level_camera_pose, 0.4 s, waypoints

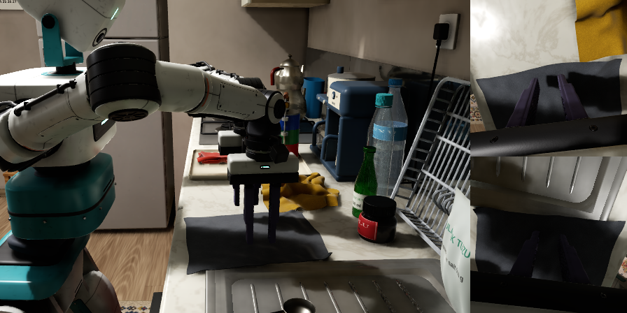R 52 397 768, 0 100 0, -99 0 -12, 33. L 28 396 956, 0 100 0, 99 0 12, 33. Base. Camera 446, 0 29 96, 100 0 0
R513599442500600500401500488033 L507599489500600500599500512033 B500500500

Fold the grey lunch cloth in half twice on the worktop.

R513608442500600500401500488033 L507608489500600500599500512033
